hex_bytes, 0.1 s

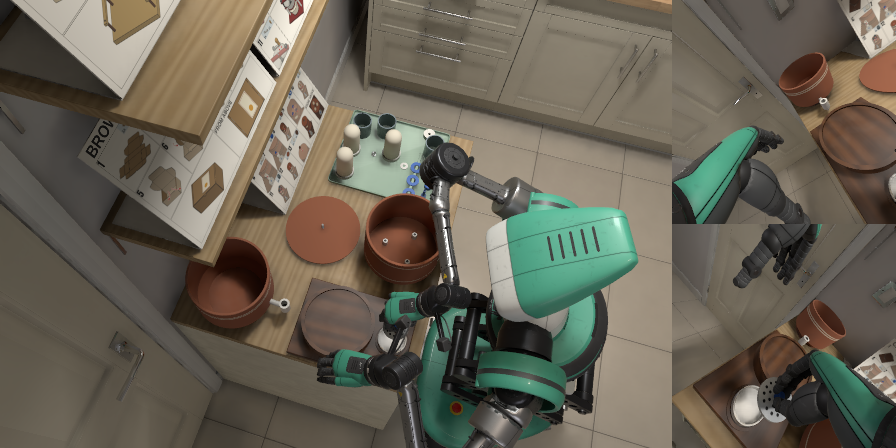R 145 1405 401, 0 100 1, -100 0 4, 2, tips 15 37 124, 24 53 125, 6 55 125, -10 43 56, -22 42 51. L 27 1326 277, 0 100 0, 96 0 -27, 96, tips 15 12 123, 21 -106 124, 4 -106 125, -13 -107 122, -28 -104 102. Base. Camera 1556, 0 90 43, 100 0 0

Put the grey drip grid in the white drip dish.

80B8048E9800800800FFF800800800800800800800800800800800800800800800800800800800800800000800800800800800800800800800800800800800800800800800800
